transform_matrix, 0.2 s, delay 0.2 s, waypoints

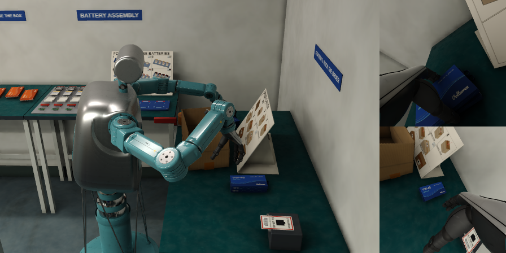R 476 -344 223, -36 -9 -93, 90 24 -37, 96, tips 15 -11 123, 21 104 125, 4 104 126. L 678 407 19, 0 0 -100, -95 -31 0, 87, tips 15 1 125, 21 -104 125, 5 -97 126. Base. Camera 117 -1711 1066, 14 88 -45, 99 -17 -1
right matrix: -0.256 0.897 -0.360 0.476 0.967 0.238 -0.094 -0.344 0.001 -0.372 -0.928 0.223; gripper: 0.096; thumb: 0.015 -0.011 0.123; index: 0.021 0.104 0.125; middle: 0.004 0.104 0.126
left matrix: 0.309 -0.951 0.005 0.678 -0.951 -0.309 0.001 0.407 0.001 -0.005 -1.000 0.019; gripper: 0.087; thumb: 0.015 0.001 0.125; index: 0.021 -0.104 0.125; middle: 0.005 -0.097 0.126
base: 0.000 0.000 0.000

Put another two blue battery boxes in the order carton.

right matrix: -0.261 0.895 -0.360 0.476 0.965 0.241 -0.101 -0.344 -0.003 -0.374 -0.927 0.223; thumb: 0.015 -0.010 0.124; index: 0.021 0.103 0.125
left matrix: 0.309 -0.951 -0.002 0.677 -0.951 -0.309 0.001 0.397 -0.001 0.001 -1.000 0.079; gripper: 0.071; thumb: 0.017 -0.031 0.125; index: 0.020 -0.079 0.129; middle: 0.005 -0.089 0.126
